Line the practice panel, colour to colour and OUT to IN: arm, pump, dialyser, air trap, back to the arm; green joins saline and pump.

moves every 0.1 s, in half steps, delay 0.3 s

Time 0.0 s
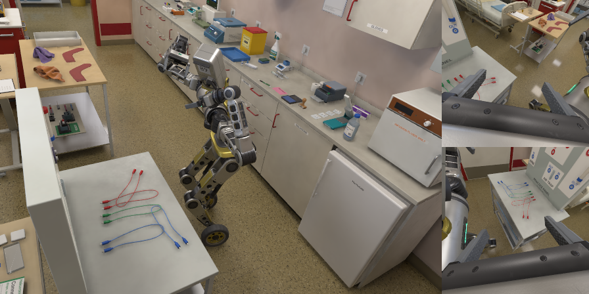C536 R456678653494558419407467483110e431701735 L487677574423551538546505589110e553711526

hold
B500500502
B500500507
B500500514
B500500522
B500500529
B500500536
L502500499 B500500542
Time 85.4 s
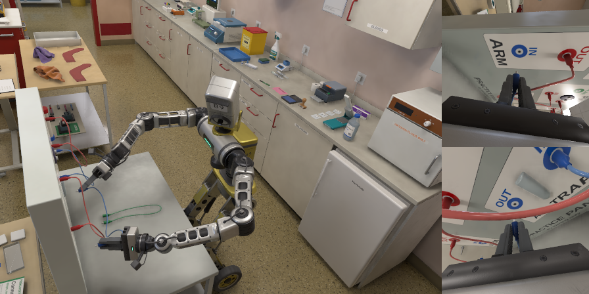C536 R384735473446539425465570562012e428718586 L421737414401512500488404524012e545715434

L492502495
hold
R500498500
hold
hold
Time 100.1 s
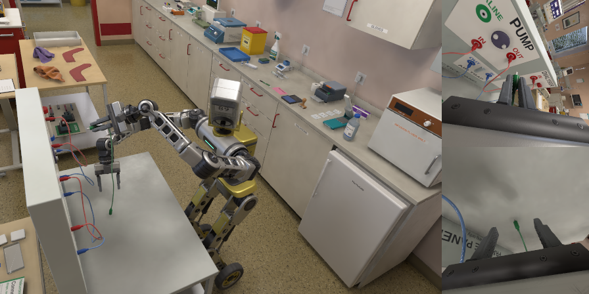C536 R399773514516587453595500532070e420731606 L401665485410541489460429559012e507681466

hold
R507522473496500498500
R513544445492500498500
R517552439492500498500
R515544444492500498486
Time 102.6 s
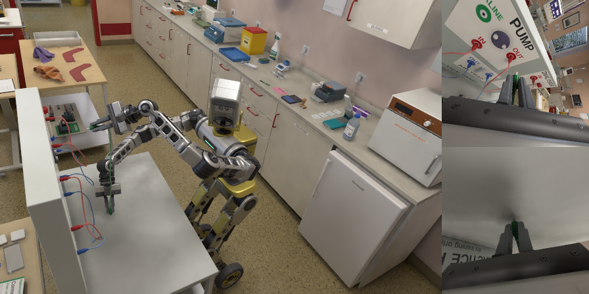C536 R404789493518582445595500533012e424739589 L402665485410541489460429559012e507681466

R502484499499500503500 L504502495505500504500
R501462495496500509500 L509504488512500509500
R501426486489498525500 L517506471523502514500
R502402480483498541500 L525510459530504519500
R504386472480498547500 L531516446534504521500
R505380466479496550500 L534518440537504522500
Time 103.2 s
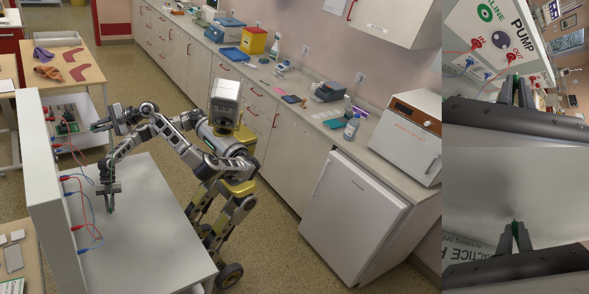C536 R405785493516582444594504533012e423738590 L402666484408539490463426556012e508682463

R506376464479496550500 L534520433537504522500
R508378463477496551500 L534520428537502522500
R506378459477496551500 L530518426537502522500e554556462
R503378458479496550500 L527518425534504521500
R502376457479496550500e501456474 L523518423532504522500
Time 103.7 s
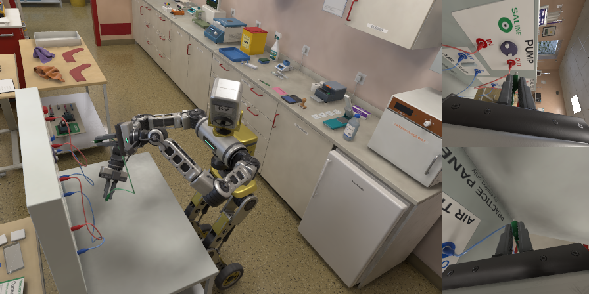C536 R405758486487572432584545531012e420726595 L410669471403523502479408532012e521699447

R501376455477498551500e505460469 L518520421533502520500
R498378454479498550500e508464467 L510518419530502519500
R494378452478496548500e510466463 L502516422526502517500
R485382448480496547500 L492516425523502514500
R478384445480498545500 L483510433517502513500
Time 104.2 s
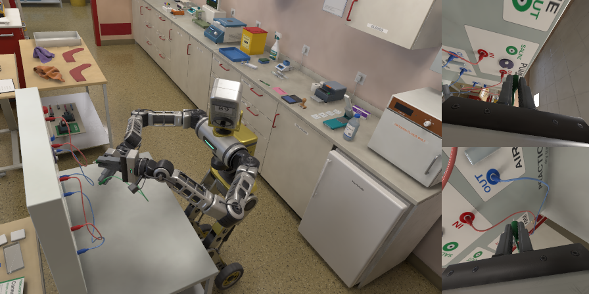C536 R407720474459540418547587518012e420715588 L418675448400498509501400496012e534714439

R466398441484498535500e522470444 L473512439510500505500
R457414440489498525500e528464446 L466510448
R452442452494500513500e529466447 L466504460
R454472462e528474457 L469502472
R464490475 L476500484
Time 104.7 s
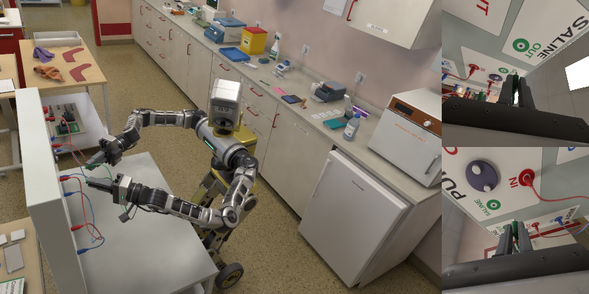C536 R402688458452506413507600503012e425706576 L415679428402485509513403477012e528724441

R476496487 L486500492
R488500496 L493498497
R497502499500500500500
L500500500
hold
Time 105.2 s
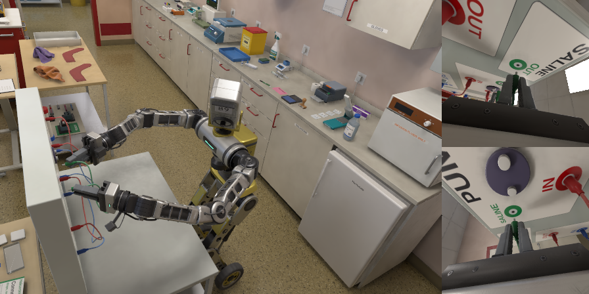C536 R391679449452500412500600500012e431700565 L407680421402485509513403478012e519721446

hold
hold
hold
hold
R497500499
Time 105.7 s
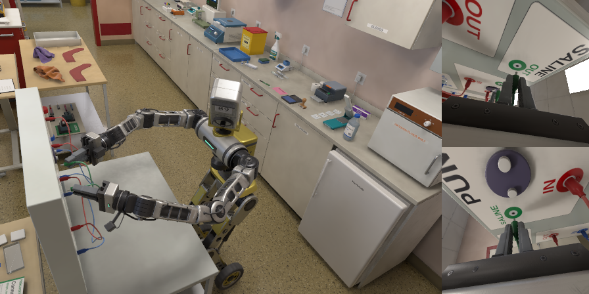C536 R391680449452500412500600500012e431700565 L407679421402485509513403478012e518721446

R493500497500498500500 L492500495
R490500495500496500500 L485500490
R487498494 L484500493
R487498494 L487500494
R489500493 L490500492
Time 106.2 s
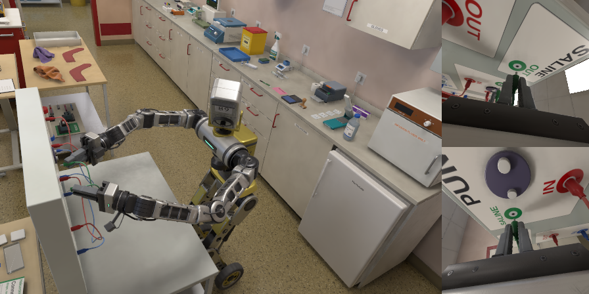C536 R390680449452500412500600500012e431700565 L407680421402485509513403478012e517721446

R487502494 L489500493
R482502494 L487502494500498500500
R479504492500502500500 L483504492502496499500
R474506492500504500500 L479504489502496499500
R469506491499506498500 L476506487502496499500
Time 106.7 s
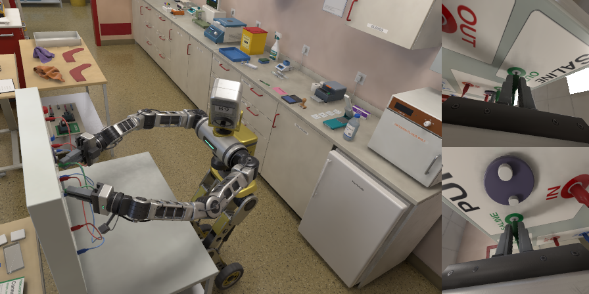C536 R388680447454500411500600500012e433699562 L403680419402485509513403478012e513718449

R462508491 L473508486502494499500
R459510490 L470510485
R459510490498506501500
R463510492
R480506498498504501500 L485506490501498502500
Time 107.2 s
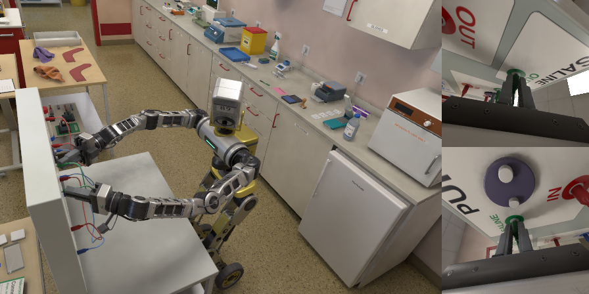C536 R387679447453501412502600501012e436699559 L403679419401486508512403477012e510715451

R491502501498502501500 L495502496499500503500
R499500503498500501500 L500500500499500503500
R505498504 L504500502
R505498504500500500500 L504498502500500500500
hold
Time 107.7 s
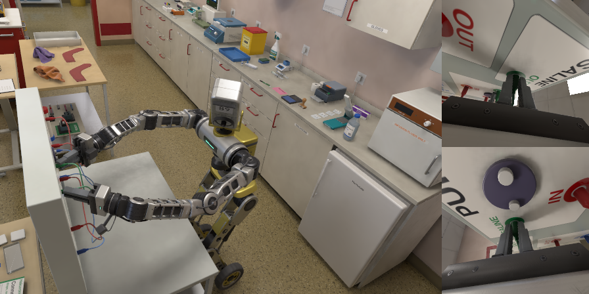C536 R386680446453500412500600500012e435699560 L402680418402485509513403478012e510716451

hold
R501498502 B500500500
hold
hold
hold
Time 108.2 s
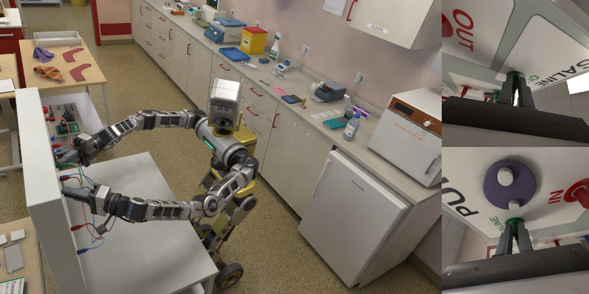C536 R386680446454500411500600500012e434699561 L402680418402484509513403478012e511717450

hold
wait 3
R501498502500500500518 L504498502500502500518
hold
hold
hold
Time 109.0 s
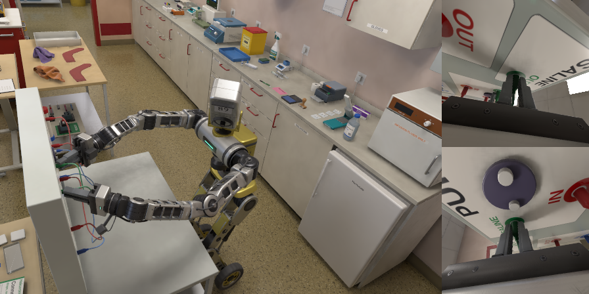C536 R386680446454500411500600500012e434699560 L402680418402484508513403478012e511717450

hold
R502502503 L506502499
R506502510 L515504498
R516502523 L534506498501498502500
R530500538 L555508502
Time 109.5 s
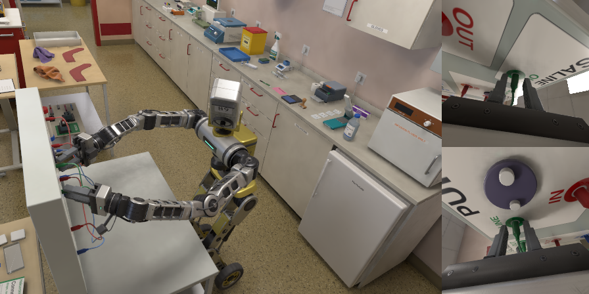C536 R386679446454500411500600500030e434699560 L402679418402484509513403478030e511717450

R545494555 L578510504
R558488565e465508570 L592510510
R571484567e473498568 L599510517
R580480566e480496556 L602508522
R588476564e487492548 L601506528
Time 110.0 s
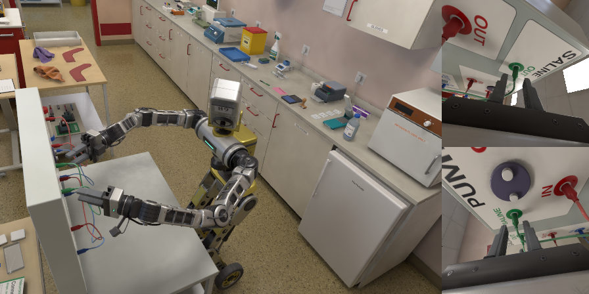C536 R392679454454500411500600500030e427702571 L414681418402484508514404477030e524725443

R590474560e494482536 L600506533
R592470552e501472525 L598502541
R595466548500500500540e507466515 L595498548498502501540e615482508
R588468540e509466504 L582498551
R575472532e511468498 L567496548
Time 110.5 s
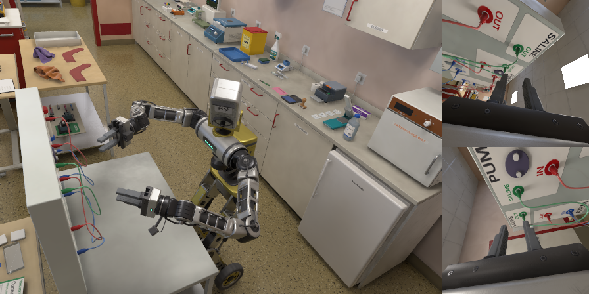C536 R414674473453500411500600499030e422700586 L442684425402484508514404477030e554731437

R556480520e510474494 L544496539
R537486510e508482493 L527496526
R518492503 L513496513
hold
R500500500 L500500500
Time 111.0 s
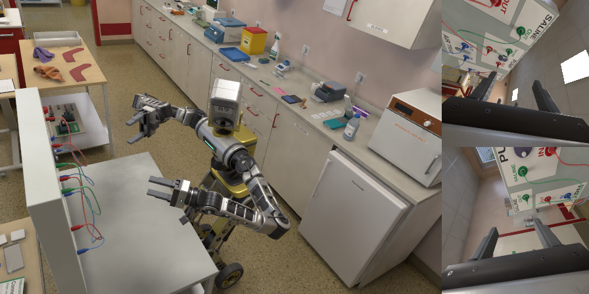C536 R436666483453499412500600499070e425692588 L462684438402484509514404478070e580724441

hold
hold
hold
hold
hold
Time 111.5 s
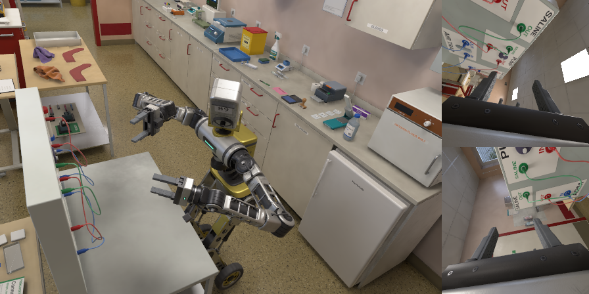C536 R438665483453500412500600499070e425691587 L464683439402484509514404478070e583723441

hold
hold
hold
hold
hold
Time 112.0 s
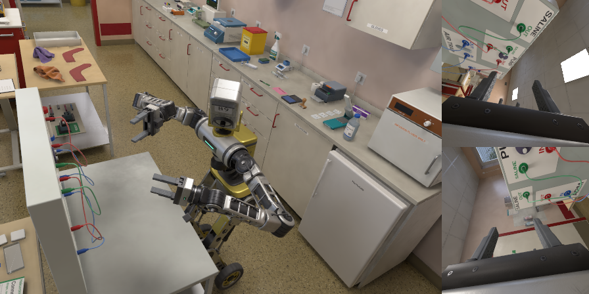C536 R438665483453500411500600499070e425691587 L464683439402484509514404478070e583723441

hold
hold
hold
hold
hold
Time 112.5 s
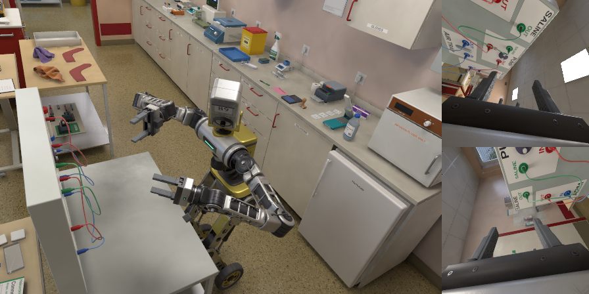C536 R438665483453500412500600499070e425691587 L464683439402484509514404478070e583723441

done
